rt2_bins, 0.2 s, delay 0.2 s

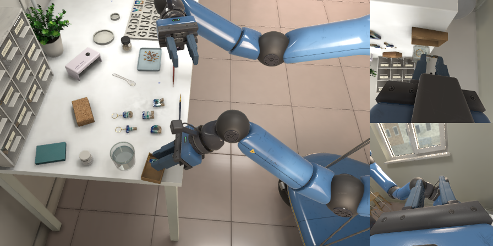R 658 -206 287, -8 100 1, 100 8 1, 35. L 743 -71 69, 78 -5 -62, 17 98 14, 24. Camera 730 325 798, -8 -57 -82, -99 13 1

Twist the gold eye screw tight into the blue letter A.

0 128 128 128 128 128 128 161 129 128 117 127 129 126 196
